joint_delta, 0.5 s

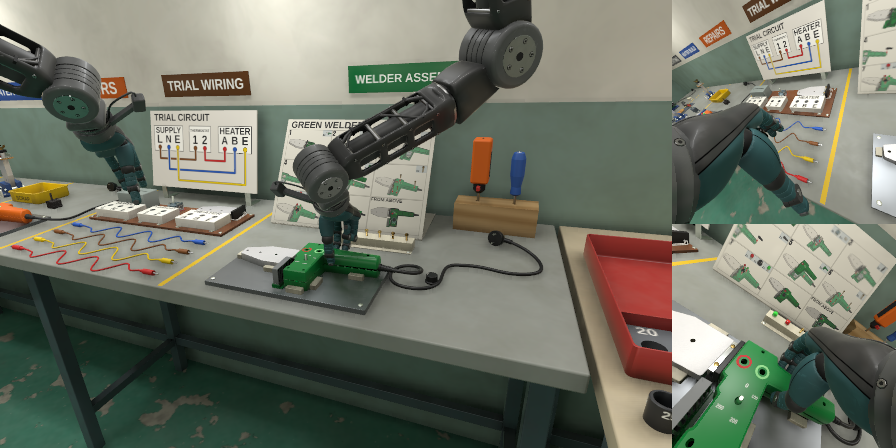R joints 14 23 -103 92 -21 -90 136, 166 -72 47, 3 4 -100, 87 -49 0, 32, tips 15 23 124, 24 71 125, 6 70 125, -10 43 56. L joints -55 62 -15 130 -28 -44 100, 223 300 195, 5 -14 -99, -97 -25 -1, 96, tips 15 12 123, 21 -106 124, 4 -106 125, -13 -107 122. Torso joints 638. Base. Camera -571 6 399, 93 -10 -36, -13 -99 -4

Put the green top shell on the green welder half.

R507494489489505507507485t502525493i499488497m499488496r500500500 L497502502502501499501500 T499
